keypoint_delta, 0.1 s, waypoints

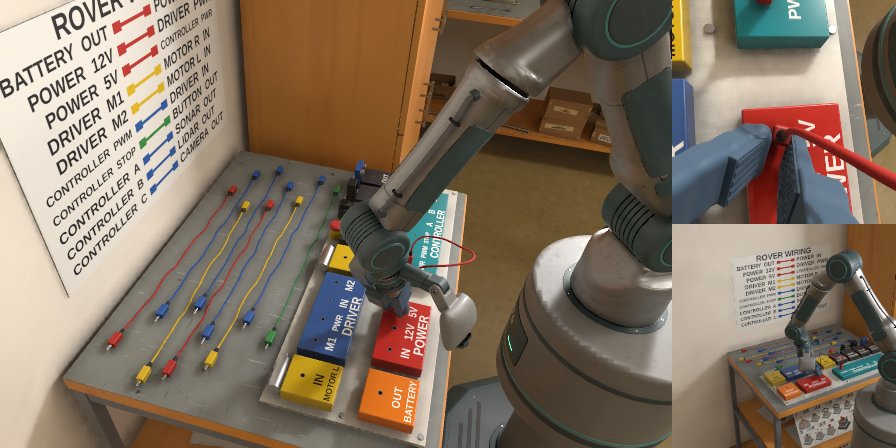R 148 671 577, 29 91 29, 81 -7 -58, 11. Base. Camera 726, 4 65 76, 100 -5 0

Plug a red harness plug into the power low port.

R507497510493510472476512484 B501500500
